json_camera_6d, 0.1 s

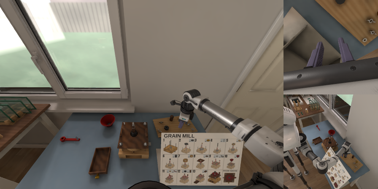R 253 189 637, -1 80 59, 47 -52 71, 35. Base. Camera 721, 0 -80 -60
{"arm": {"position": [0.253, 0.189, 0.637], "rotation": [-0.884, -0.282, 0.373, 0.467, -0.524, 0.712], "gripper": 0.035}, "base": [0.000, 0.000, 0.000]}

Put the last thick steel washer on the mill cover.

{"arm": {"position": [0.293, 0.203, 0.672], "rotation": [-0.856, -0.310, 0.414, 0.517, -0.513, 0.686], "gripper": 0.035}, "base": [0.000, 0.000, 0.000]}
